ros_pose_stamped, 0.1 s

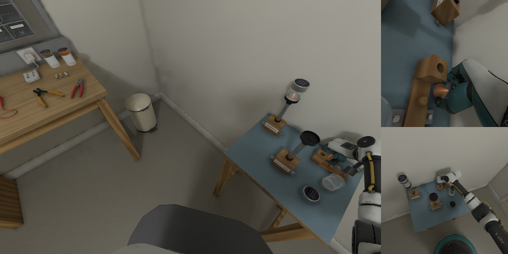R 560 -518 761, 17 -24 -96, 83 56 0, 18, tips 15 24 124, 15 69 126, 6 44 67, -10 41 59, -21 40 54. Base. Camera 95 12 1411, 60 15 -79, 23 -97 -2
pose: {position: {x: 0.5596, y: -0.5176, z: 0.7607}, orientation: {x: 0.462, y: 0.874, z: -0.069, w: 0.131}}
gripper: {position: 0.0175}
thumb: {thumb_x: 0.0152, thumb_y: 0.0240, thumb_z: 0.1245}
index: {index_x: 0.0152, index_y: 0.0686, index_z: 0.1256}
middle: {middle_x: 0.0065, middle_y: 0.0444, middle_z: 0.0669}
ring: {ring_x: -0.0096, ring_y: 0.0408, ring_z: 0.0595}
little: {little_x: -0.0211, little_y: 0.0401, little_z: 0.0540}
base: {forward: 0.0000, left: 0.0000, turn_left: 0.000}

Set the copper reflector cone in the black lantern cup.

pose: {position: {x: 0.5589, y: -0.5150, z: 0.7934}, orientation: {x: 0.462, y: 0.874, z: -0.069, w: 0.131}}
gripper: {position: 0.0021}
thumb: {thumb_x: 0.0154, thumb_y: 0.0303, thumb_z: 0.1234}
index: {index_x: 0.0160, index_y: 0.0619, index_z: 0.1244}
middle: {middle_x: 0.0065, middle_y: 0.0444, middle_z: 0.0668}
ring: {ring_x: -0.0097, ring_y: 0.0410, ring_z: 0.0592}
little: {little_x: -0.0207, little_y: 0.0401, little_z: 0.0539}
base: {forward: 0.0000, left: 0.0001, turn_left: 0.001}
